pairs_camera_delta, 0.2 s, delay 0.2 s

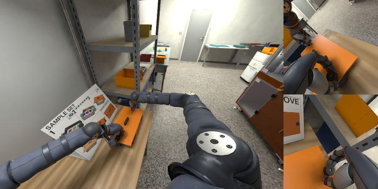R -77 116 799, 1 81 59, -24 -57 79, 32, tips 16 24 124, 24 70 125, 6 71 125, -10 42 58, -21 40 53. L -147 269 587, -1 81 58, -55 48 -68, 32, tips 15 -23 124, 23 -70 125, 6 -71 125, -10 -41 59, -22 -40 54. Base. Head -41 36. Camera 638, 0 -81 -59

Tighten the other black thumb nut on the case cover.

R: position x=+1 y=+1 z=-1 rotation rx=-0.5 ry=-27.4 rz=-19.3 grip=+1 thumb thumb_x=-1 thumb_y=-1 thumb_z=+0 index index_x=+0 index_y=+1 index_z=+0 middle middle_x=+0 middle_y=+0 middle_z=+0 ring ring_x=+0 ring_y=-2 ring_z=+7 little little_x=+0 little_y=-1 little_z=+3 | L: position x=+0 y=-1 z=+0 rotation rx=+0.4 ry=-27.0 rz=-19.9 grip=+2 thumb thumb_x=+0 thumb_y=+0 thumb_z=+0 index index_x=+0 index_y=+0 index_z=+0 middle middle_x=+0 middle_y=-1 middle_z=+0 ring ring_x=+0 ring_y=+1 ring_z=+6 little little_x=+1 little_y=+1 little_z=+4 | base forward=+0 left=+0 turn_left=+0.0
